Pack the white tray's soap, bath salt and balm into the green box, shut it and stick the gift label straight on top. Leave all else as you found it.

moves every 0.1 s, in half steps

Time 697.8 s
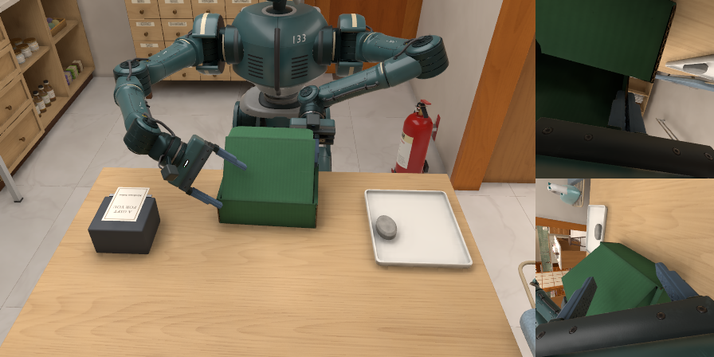C539 R475656440582557492445574462090e409629515 L521659462494526404600504495003e591612505

hold
hold
hold
hold
R498500497
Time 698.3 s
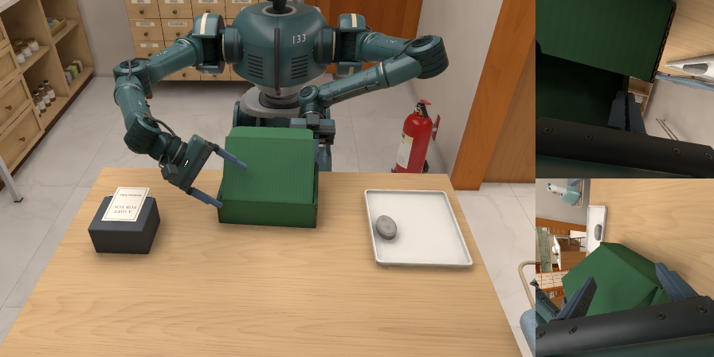C539 R475656439582557492444574462090e409628515 L521659462494526404600504495003e591612505

hold
hold
hold
R518514502 L499502498500500500490
R537526505502504499500
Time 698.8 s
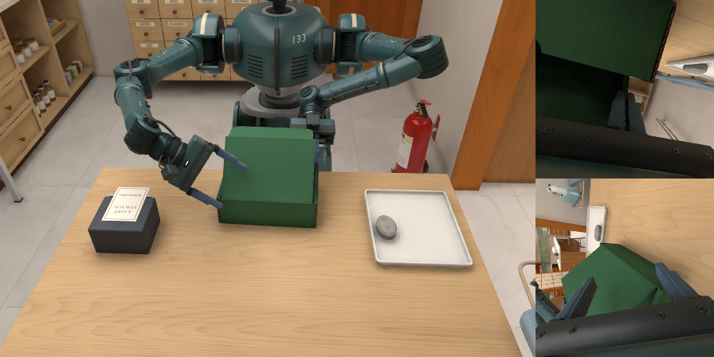C539 R476657439582557492444574462090e409629515 L521659462494526404600504495003e591613505

R541530505
R537526505500504500500
R529520508
R515512509 L500500500500500500513
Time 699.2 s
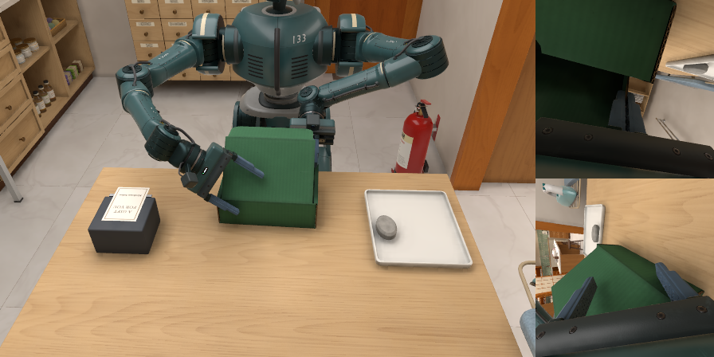C539 R485662441581557490443574464090e410631515 L520659462494526404600504494002e591613505

R506504506
hold
R501500502
L500498504500500500507
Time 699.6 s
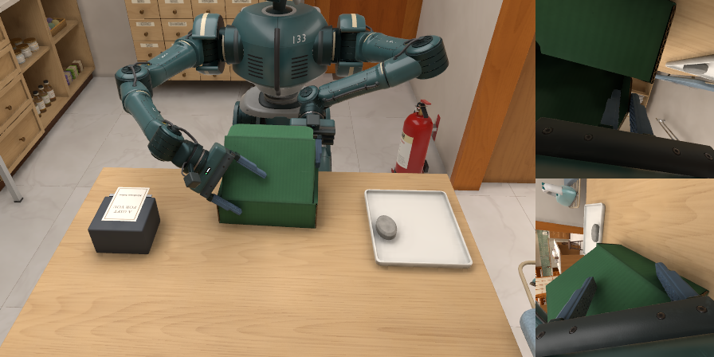C539 R486663441581557490444574464091e409631515 L521659462494526404600504494015e591613505

L505494523501496497500
L513486542501494494500
L527484545501492490500
L543488534503488486500e511478510
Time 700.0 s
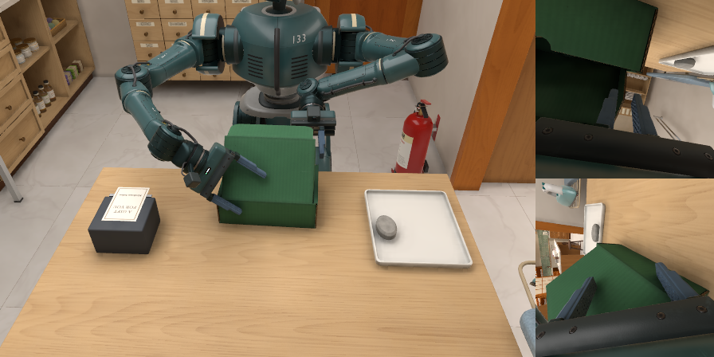C539 R485663441582557490444574464091e409631515 L524657469498526404600499498022e591611505

L566492507509484477500e529474522
L581490478514484470500e550472537
L558470460519504466500e565460556
L521448451527528464500
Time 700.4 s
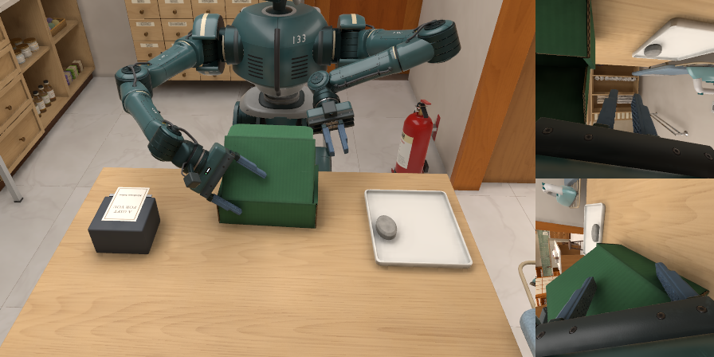C539 R486663441582557490444574464091e409631515 L538653466510534407598478503022e601604513

L498436449528540463500
L489432450529544464500
L485434455528544465500
L481440463527546464535
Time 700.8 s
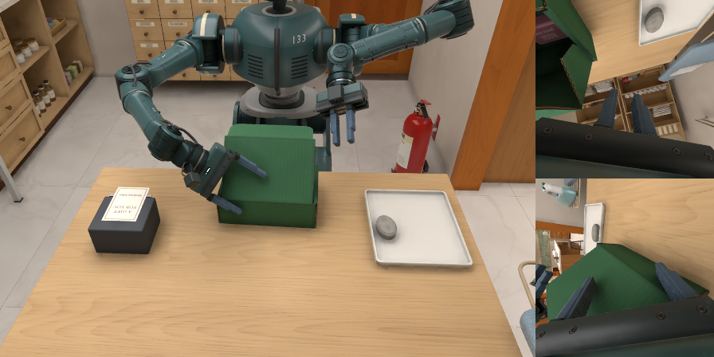C539 R486663441582557490444574464091e409631515 L536639455494553416583456467022e609595525

L467450474528546463500
L452462488528544463500e457460492
L432476508527544464500e439462480
L415490526527546464500e427470471
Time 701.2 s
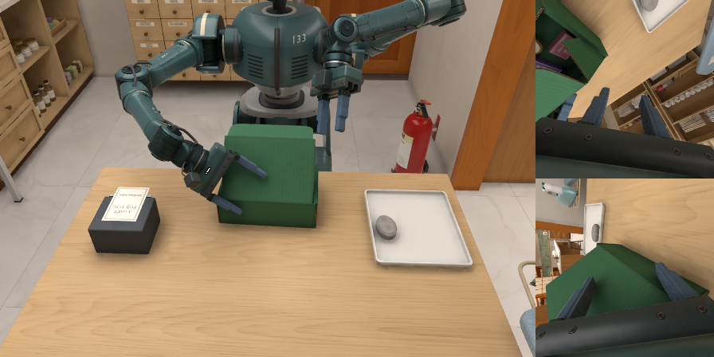C539 R486663441581557490444574464091e409631515 L526630452486572432552447433051e600587524

L402504540528546463500e411476465
L394512549528544463500e398480464
L393512552527542464500
L401512550526540467500
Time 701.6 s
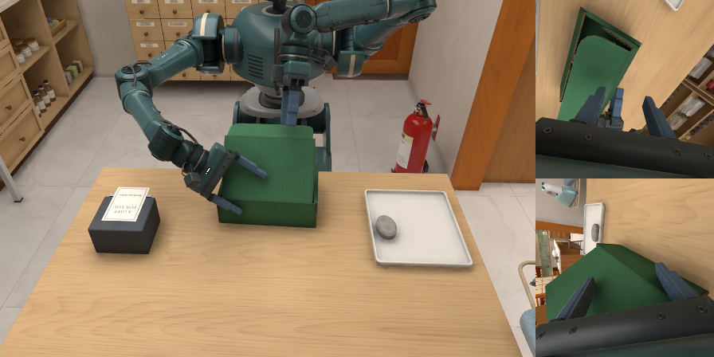C539 R486663441581557490444574464091e409631515 L503631462490588454511455411057e578583517

L422510538521532474500
L448506526514522484500
L474502515506512491500
hold
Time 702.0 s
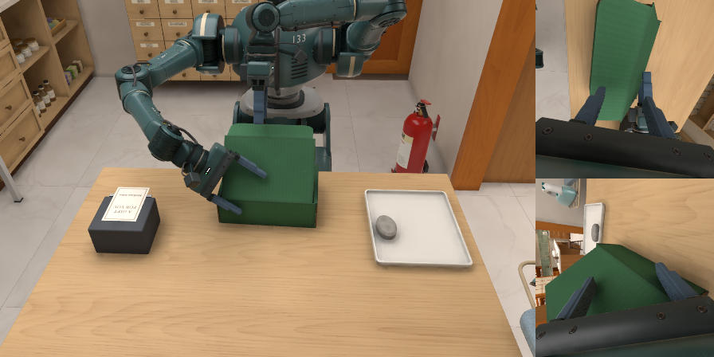C539 R486663441581557490444574464091e409631515 L491633469496594466489466407057e564584513

hold
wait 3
R501500502
hold
hold
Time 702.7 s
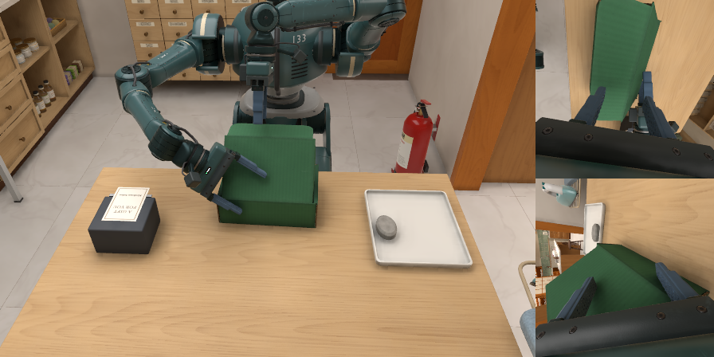C539 R486663442581557490444574464091e409631515 L491633469496594466489466407057e564584513

L501522502
L502544506
L503552505
L502546503
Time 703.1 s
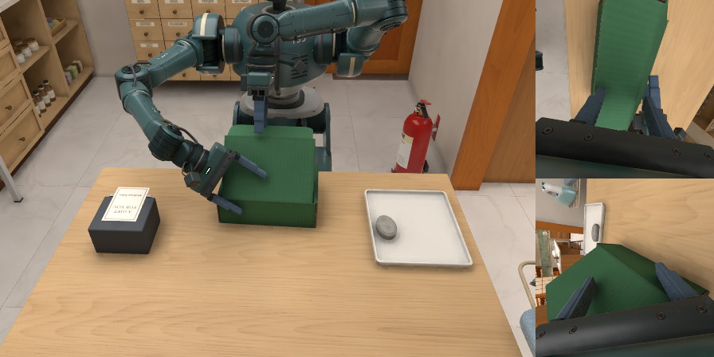C539 R486663442581557490444574464091e409631515 L491640470496594466489466407057e565586512

L500542500
L500540496e497508495
L500538493
L498536489
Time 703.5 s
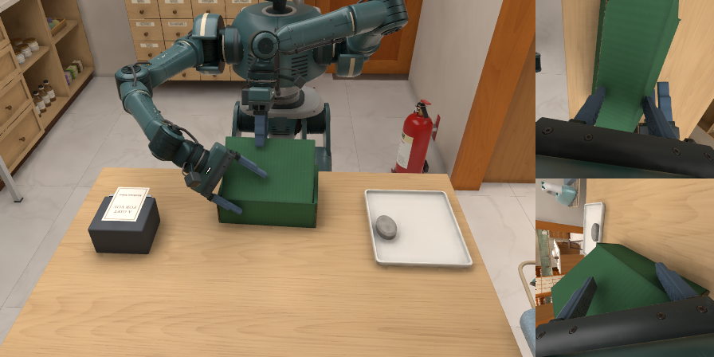C539 R486663442581557490443574464091e409631515 L491649469496594466489466407058e565588510

L499538484
L498538482
L498538482
L499538484
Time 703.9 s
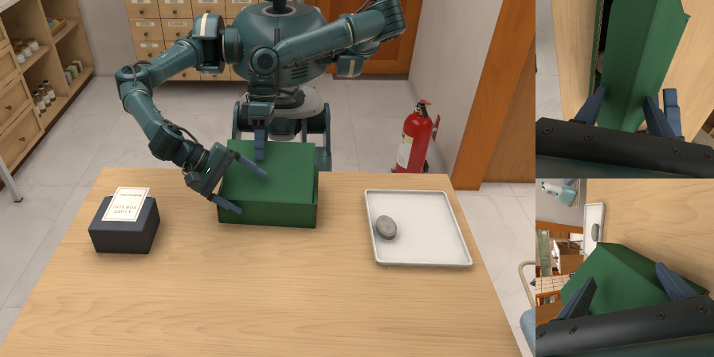C539 R486663442581557490443574463091e409631515 L491657466496594466489466407058e563592508

L500534496500500500497
L502532506500500500509
L502520506
hold
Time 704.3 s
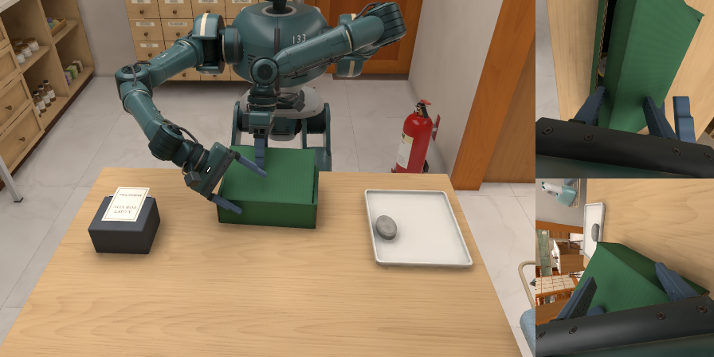C539 R486663442581557490443574463091e409631515 L491662467496594465489465407058e563593507

hold
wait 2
R480488494 L501510502515502497508
R456472488502502499460 L500514507530502495516
R433454488501506497460 L500516512543500493500
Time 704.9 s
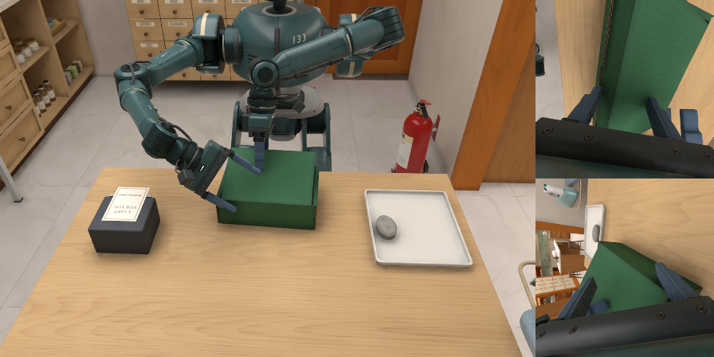C539 R481660441581557490443574464087e408630516 L491663467497597475488475404073e562596505

R419446495498510497460 L503514515551500494500
R420446497492526488460e429482553 L501516513547502496500
R428448496487544480467 L501516509536502496500
R431452497485550476500 L500516507519500497500
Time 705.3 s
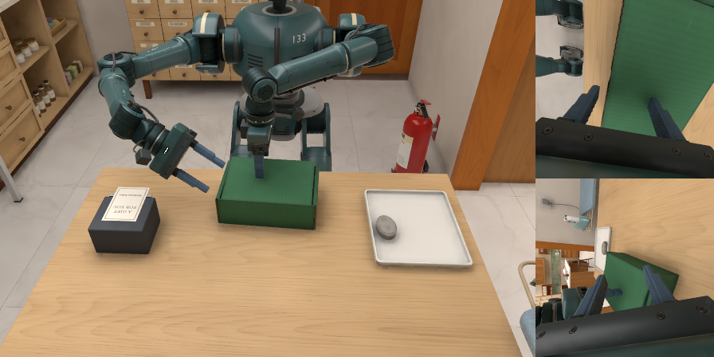C539 R464648440582549470444577471051e394627526 L491665469501600506487506401075e557604502

R428452496485550476500 L499526506
R427452494485552476500 L500528504
R426452496487552475500
R425454494487550475500
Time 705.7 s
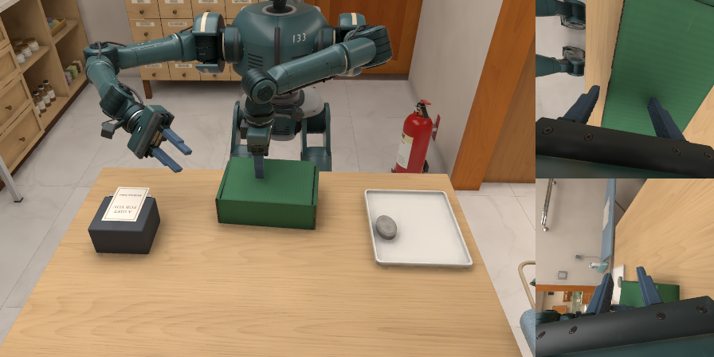C539 R448637440570529435449584483036e380627544 L491665469501600506487506401074e556604501

R427458494486548478500
R447472499489538483500
R469486501492524488500
R480494499493518490500
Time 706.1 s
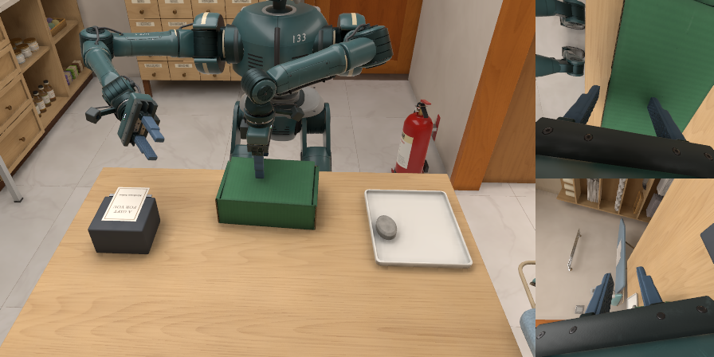C539 R436630440551515415457589489036e376619554 L491665469501600506487506401074e556604501

R480494499496516491500
R474494500497516492500
R464500504496520491500e511454517
R453510516499526484500e494490528
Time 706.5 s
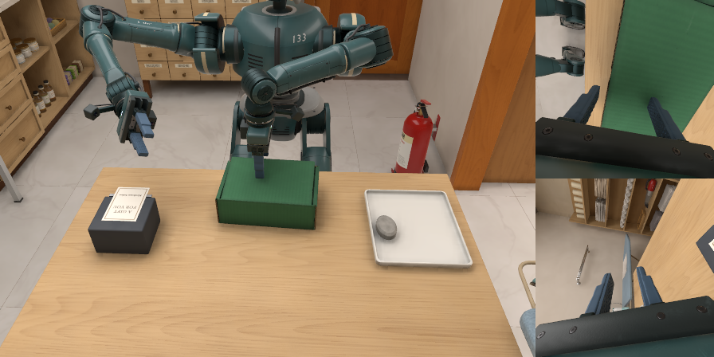C539 R431628441540507409462592491036e379606557 L491665469501600506487506401074e556604501

R446522527504532476500e477528538
R452552543510528472500e468556547
R462584555515520469500e466578555
R471592562515514469500e471588559
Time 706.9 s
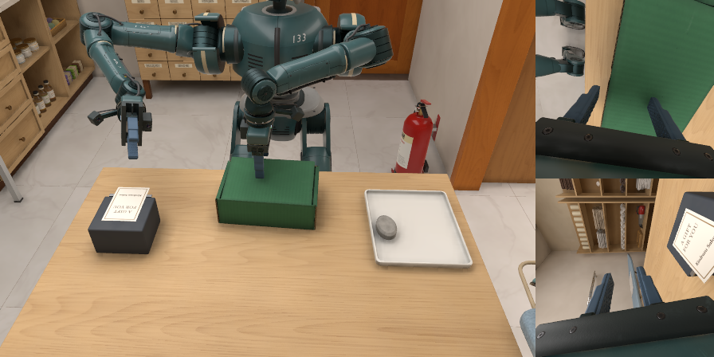C539 R421639451523507403481598503036e372617567 L491665469501600506487506401074e556604501

R477590560517512470500e480582558
R483572547514510477500e489558545
R487554532509506485500e495536532
R494530516505504492500
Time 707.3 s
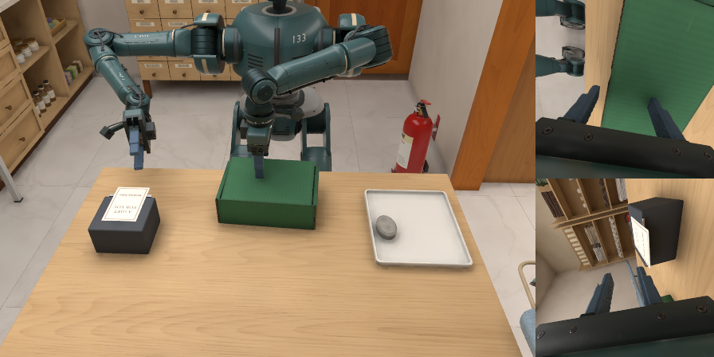C539 R417655462517513402500599513036e369630578 L491665469501600506487506401074e556604502

hold
R500504496
hold
R500502496500498500540
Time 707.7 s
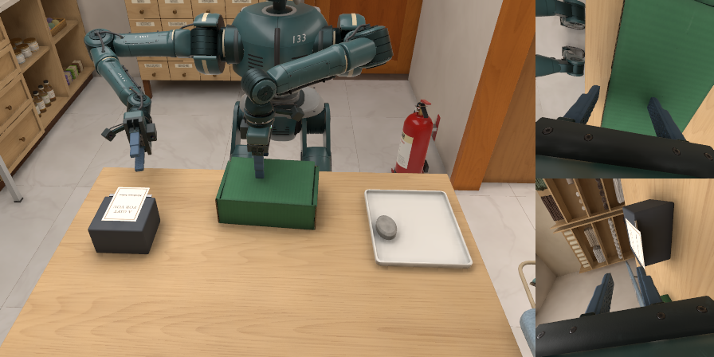C539 R416656463516513402501599513036e369631579 L491665469501600506487506401074e556604502

R504482483498496504540 L502522506511502498500
R509458466495496510540 L500516504
R517432449491492520539 L500510504
R521412437487488525500 L501504502
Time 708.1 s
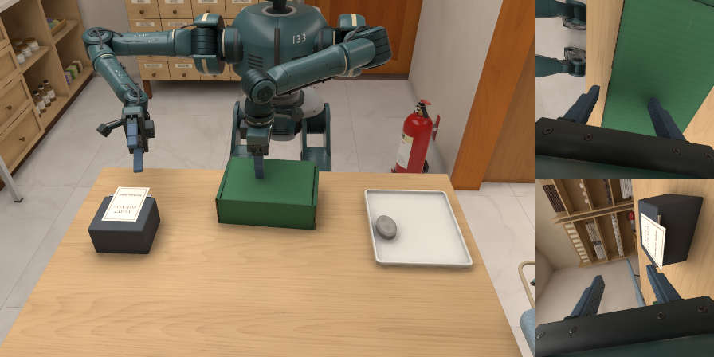C539 R418647456519511403492599509069e370627573 L491664469501600507487508401074e556605501

R530404428482486528500 L501500502507504500500
R541408426482486531500 L501494502
R553440442492474529500 L500494500
R563478462504460528500
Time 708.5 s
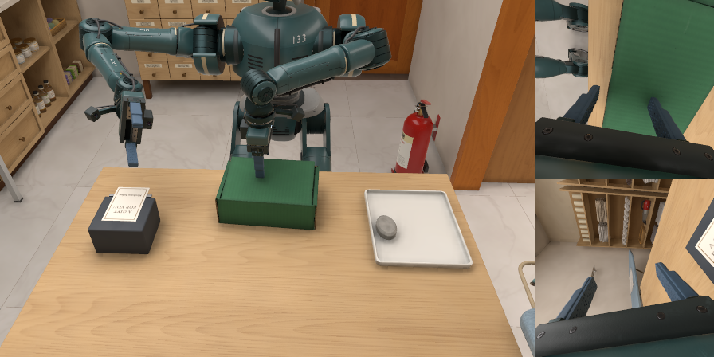C539 R427628442532506405470595496090e375615559 L491664469501599510486510402074e556605501

R570512479512450526500
R576532489518446524500 L500500500
R579548497520446523500
R581554500520444523500
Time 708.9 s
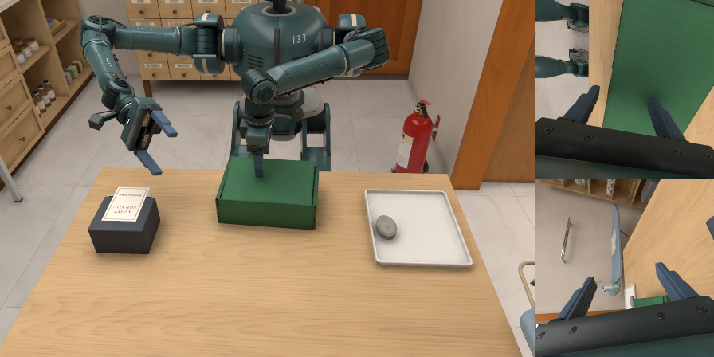C539 R444634438563525426455589492090e381611547 L491663469501599511485511402074e555605501

R579558501521444522500
R580556503521446522500
R579556504520446523500
R576556503520446523500
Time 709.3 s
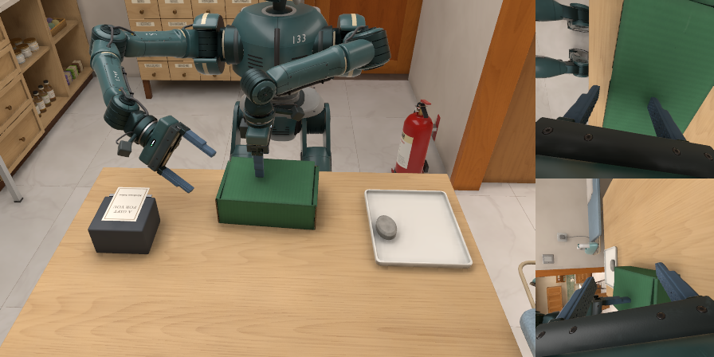C539 R462646438580547463445582483090e395611529 L491663469501599511485511402074e555605501

R578558502516456518500e592510424 L496500500489500502500
R582558502510470512500 L491498501478500502500
R572550501505484508500 L488494503464500504500
R555540500 L484494501454500506500
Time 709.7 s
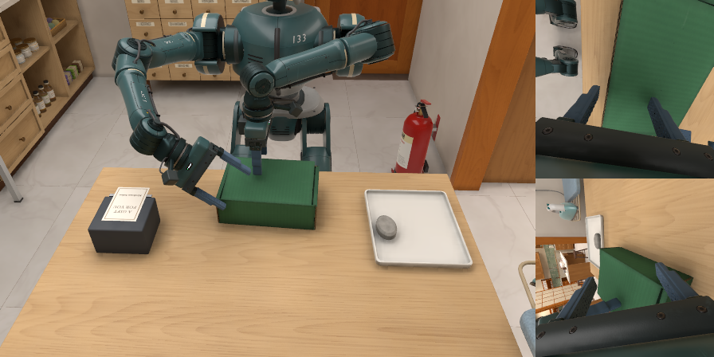C539 R479658438581557488442578476090e412615515 L489663469499600494485494401074e558601503

R538526504 L482494502457500507500e512454523
R525516510 L485494503464500507500
R510508508 L490498499476500504500
R502502503 L495504496489500502500
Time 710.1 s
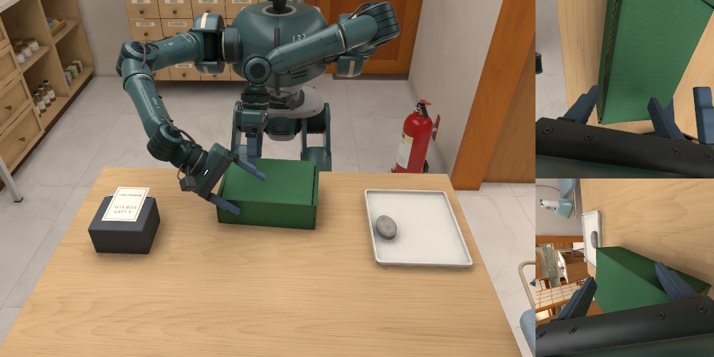C539 R485662440581558488441577476090e414616515 L486662470495594468486467407074e560593507

L497506495
hold
hold
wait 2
L501500494
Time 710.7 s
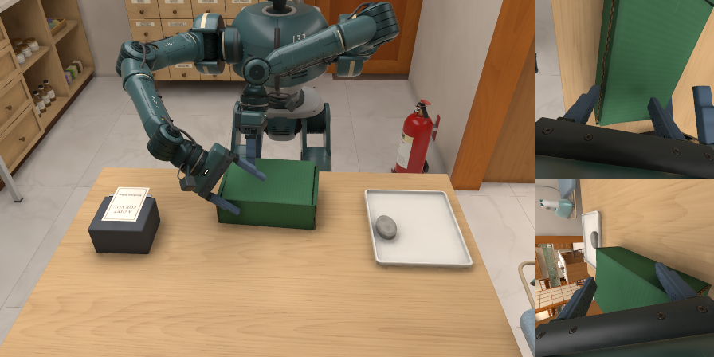C539 R485662440581558488441577476090e413616515 L486663469495594466486466407074e559593507

L500502488
L500502488
L498500494
L498496494
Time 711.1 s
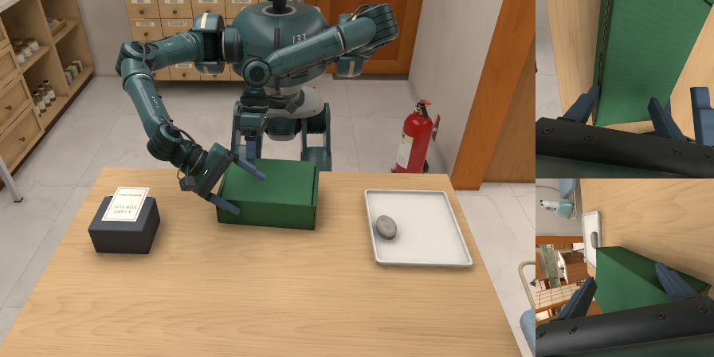C539 R485662440581558488441577476090e413616515 L486663467495594467486467407075e559594506

L500490496
L500484496
L498478494
L499474491
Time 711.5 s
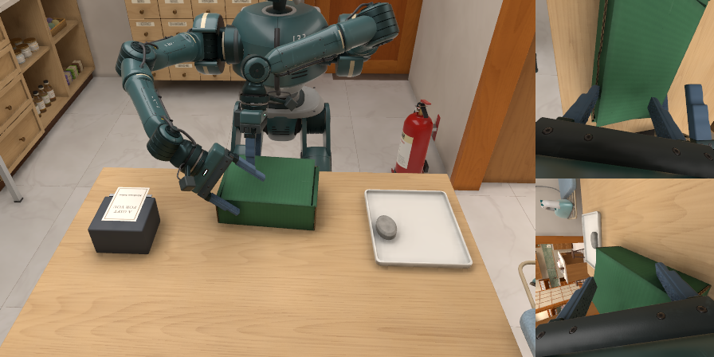C539 R485662440581558488441577476091e413616515 L486660467495594467486467407075e559593507

L499472491
L498482494
hold
hold
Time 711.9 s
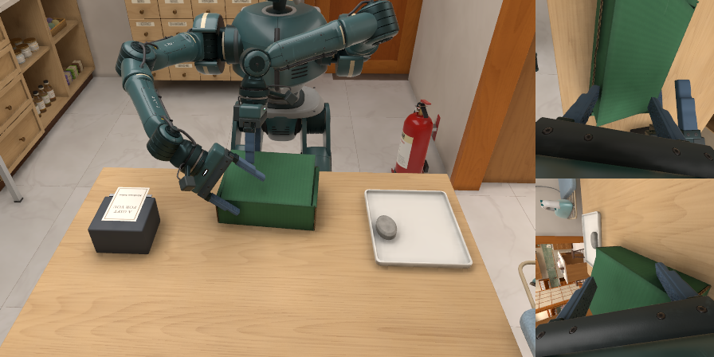C539 R485662440581558488441577476090e413616515 L486656466495594467486467407075e559592507

L498488494
L498476489
L497466488
L497462485
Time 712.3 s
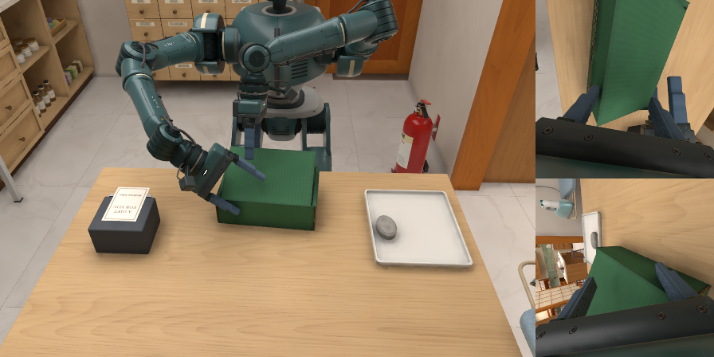C539 R485662440581558488441577476090e413616515 L486652465495594467486467407075e559591508

L496460483
L497458481
L496462476
L495466474
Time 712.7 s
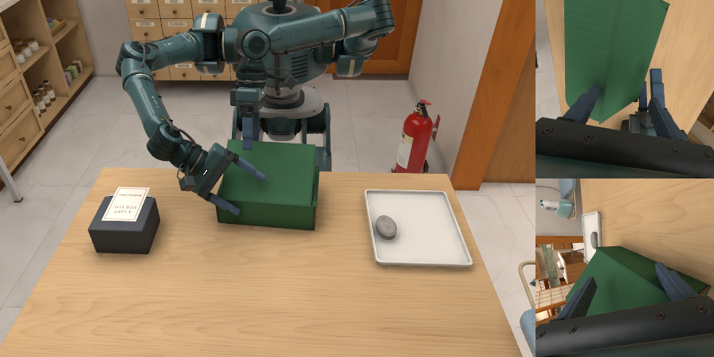C539 R485662440581558488441577476090e413616515 L485643461495594467486467407075e557590509

L495470474
L496472476
L497474485
L498474494
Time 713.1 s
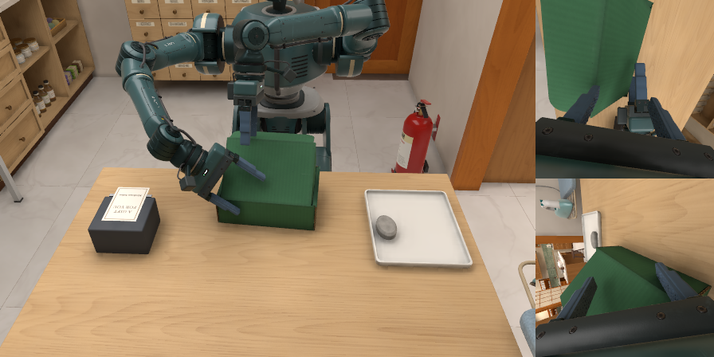C539 R485662440581558488441577476090e413616515 L484637456495594467486466407074e554590509

L506470513
L514464534498502501474
L524470556497500499500e542464525
L533482574496500500500e556460531
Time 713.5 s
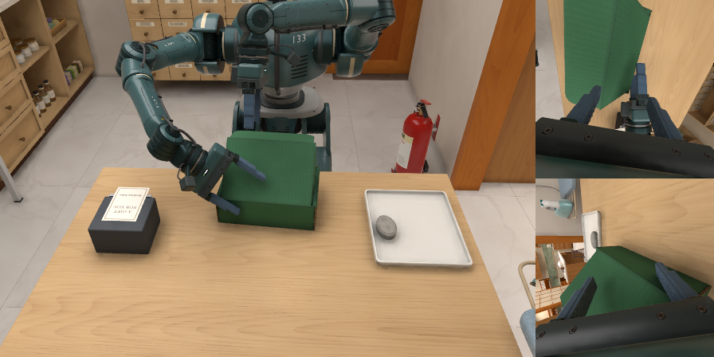C539 R485662440581558488441577476090e413616515 L487630463495594465486465407065e559585513

L542498592493500500500
L549514602489500502500
L547538598485500503500
L543562584482500502500
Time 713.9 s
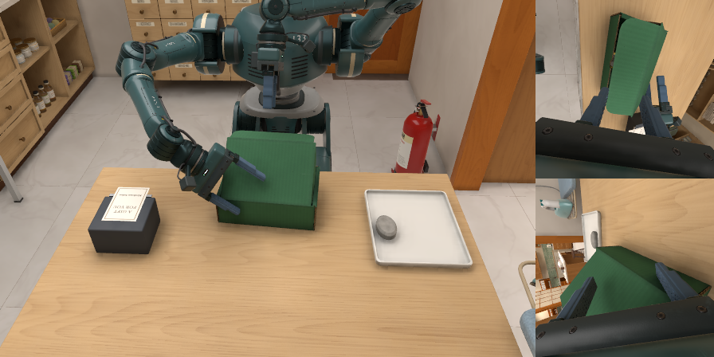C539 R485662440581558488441577476090e413616515 L497633484493590457486456411048e575578520

L528588546485498503500e520496509
L511602510489498502500e491510487
L502590492493500500500e480518477
L499564491496502500500e484516482
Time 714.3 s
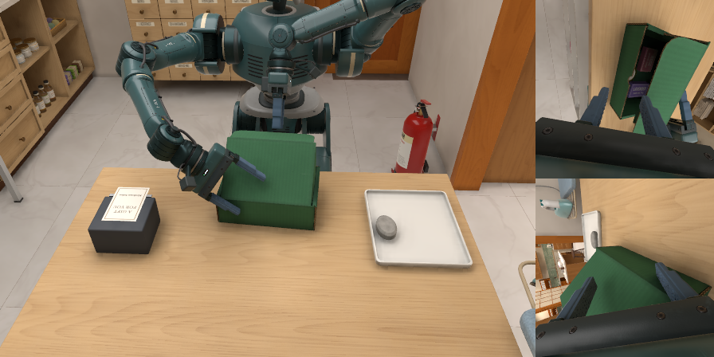C539 R485662440581558488441577476090e413616515 L501653489493585448487448416048e575579519

L501532497
R500500500
L500500500
hold
L500502500500500500540
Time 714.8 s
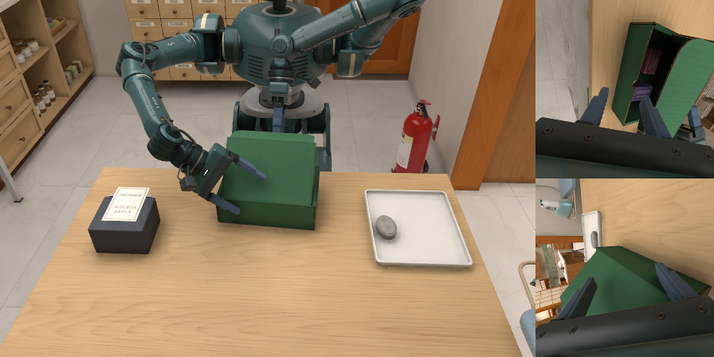C539 R485662440581558488441577476090e413616515 L501657489492585448487447416048e575580518

L500520512500500500540
L502538522500502500539
L500540512
L498534494
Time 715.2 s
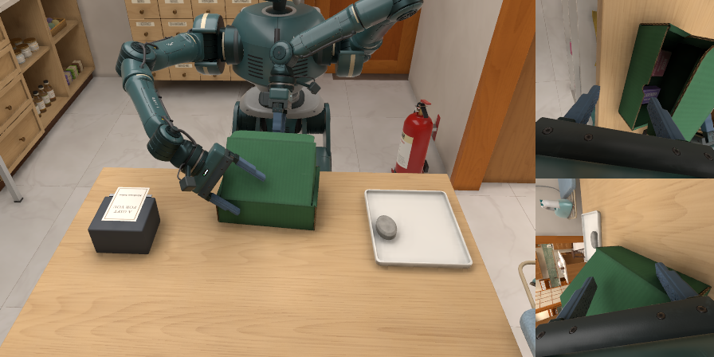C539 R485662440581558488441577476090e413616515 L501663491491585448486447416078e573582516

L498530482
L498528478
L496524476502500499500
L495518477504500500500
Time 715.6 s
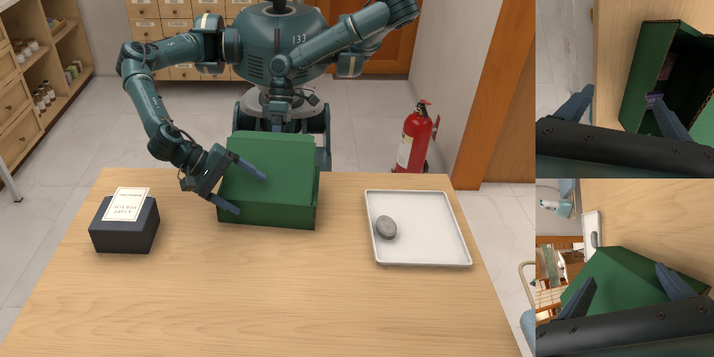C539 R485662440581558488441577476090e413616515 L500670487492585448486448416090e571586513

L496516476506500498500
L496516476509500499500
L497522481515500497500e499516487
L499526484522500498500e497522485
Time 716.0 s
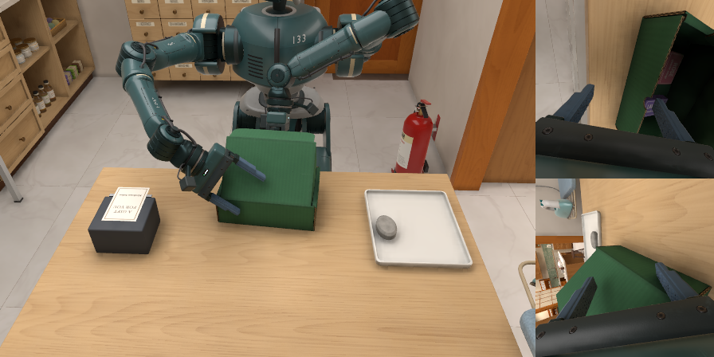C539 R485662440581558488441577476090e413616515 L500674482493589455486454412090e570589510

L498528489527500497500
L499528491530500495500
L499526491528500496500
L498522494524500496500
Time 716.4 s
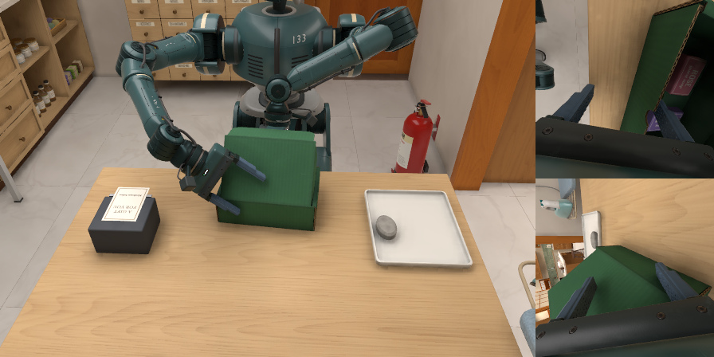C539 R485662440581558488441577476090e413616515 L499680480496597475485474405090e570596505

L500518496515500497500
L499516498511500498500
hold
hold
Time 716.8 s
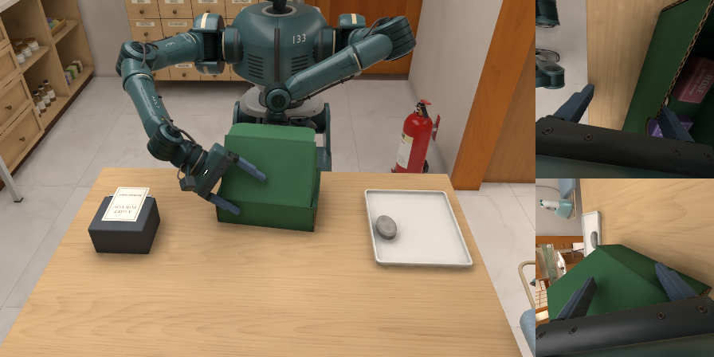C539 R485662440581558488441577476090e413616515 L499682479497598483484483403090e569600504

hold
L500504500
L501506497500500500520
hold
L501508497
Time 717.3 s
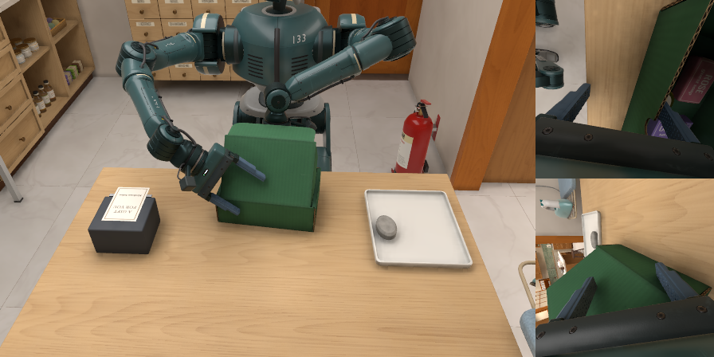C539 R485662440581558488441577476090e413616515 L499683479497598482484482403105e569600504

hold
L499504498
hold
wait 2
L503496501502504499500
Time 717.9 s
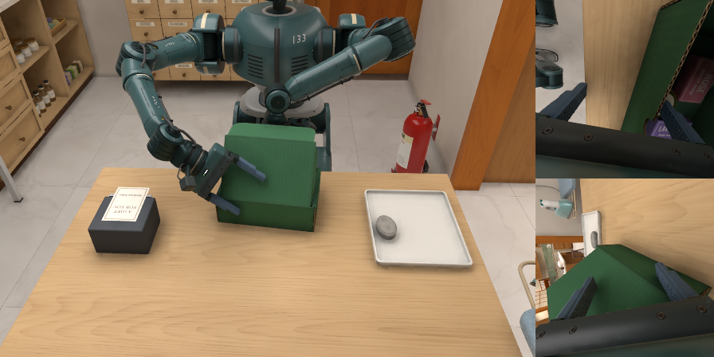C539 R485662440581558488441577476090e413616515 L499683478497598482484482403110e569601503

L506488501500506500500
L506484506492504503500
L503482512481502503500
L503480515473500503500
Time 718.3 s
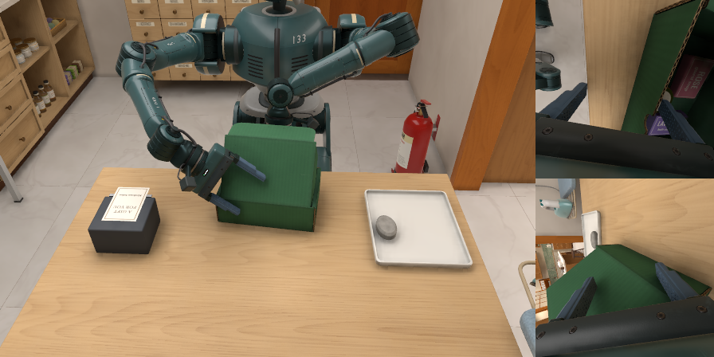C539 R485662440581558488441577476090e413616515 L500680480495597475482475405110e571597505

L502474518470500505500
L503468519471500507500
L505464523475500506500e504456528
L505460530485500503500
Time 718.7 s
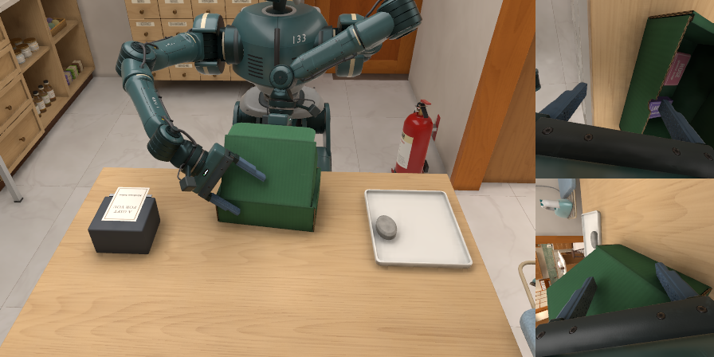C539 R485662440581558488441577476090e413616515 L501673484491589456483455412110e572588511

L505456537493500500460
L505438542497500499460
L503414541500500500460
L498400527504500500460
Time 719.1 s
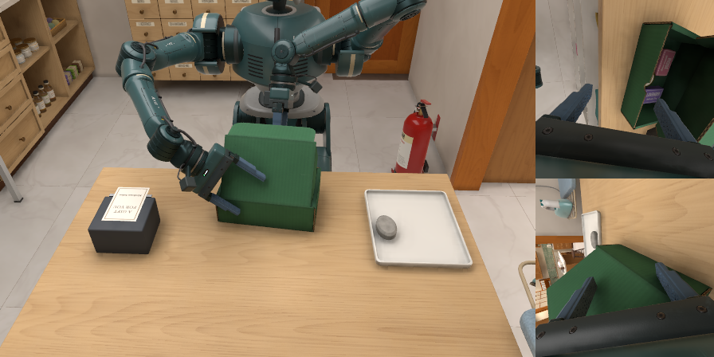C539 R485662440581558488441577476090e413616515 L502659493491587452483451414090e576580518

L495394508509500499467e523474535
L491392489511500498500
L485398474511500498500
L477422446512500497500
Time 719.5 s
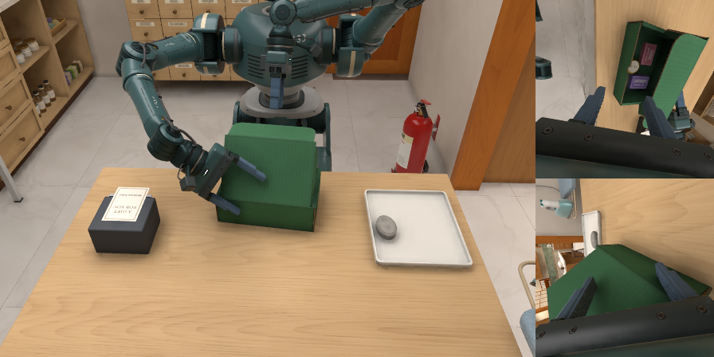C539 R485662440581558488441577476090e413616515 L500636491492590458483457411057e579576523

L471450419512500497500
L470476405511500498500
L474494408506500498500
L478504426502500499500e456518476
